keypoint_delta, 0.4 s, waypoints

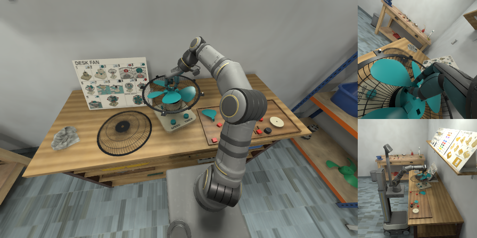R -39 384 482, -8 99 -10, -100 -8 -2, 4, tips 14 28 104, 14 51 105, 6 38 53. Base. Head -9 53. Camera 607, 0 79 61, 100 0 0

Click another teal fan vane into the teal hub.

R510511510478496479487494480t501515495i502484494m500500500
